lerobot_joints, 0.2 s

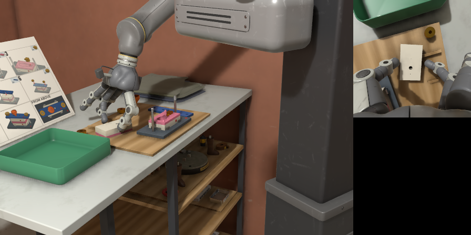R joints 36 86 51 91 -75 44 15, 605 105 40, -2 34 -94, 99 17 4, 64, tips 0 -44 169, 30 125 157, 0 42 172, -30 123 159. Torso joints 958. Base. Camera -502 586 470, 79 -51 -33, -55 -84 -3
{"j1.pos": 36.4, "j2.pos": 86.0, "j3.pos": 50.8, "j4.pos": 91.1, "j5.pos": -75.4, "j6.pos": 44.1, "j7.pos": 14.6, "grip.pos": 42, "thumb_x.pos": 0.0, "thumb_y.pos": -44.4, "thumb_z.pos": 169.4, "index_x.pos": 30.3, "index_y.pos": 125.0, "index_z.pos": 156.6, "middle_x.pos": 0.0, "middle_y.pos": 42.5, "middle_z.pos": 171.6, "ring_x.pos": -30.3, "ring_y.pos": 122.7, "ring_z.pos": 158.8, "t1.pos": 958.4, "forward.pos": 0.0, "left.pos": 0.0, "turn_left.pos": 0.0}

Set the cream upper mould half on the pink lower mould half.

{"j1.pos": 36.1, "j2.pos": 87.0, "j3.pos": 50.5, "j4.pos": 90.4, "j5.pos": -76.0, "j6.pos": 43.5, "j7.pos": 14.9, "grip.pos": 37, "thumb_x.pos": 0.0, "thumb_y.pos": -39.4, "thumb_z.pos": 162.4, "index_x.pos": 30.3, "index_y.pos": 125.1, "index_z.pos": 156.7, "middle_x.pos": 0.0, "middle_y.pos": 38.5, "middle_z.pos": 166.6, "ring_x.pos": -30.3, "ring_y.pos": 125.2, "ring_z.pos": 156.4, "t1.pos": 958.5, "forward.pos": 0.0, "left.pos": 0.0, "turn_left.pos": 0.0}
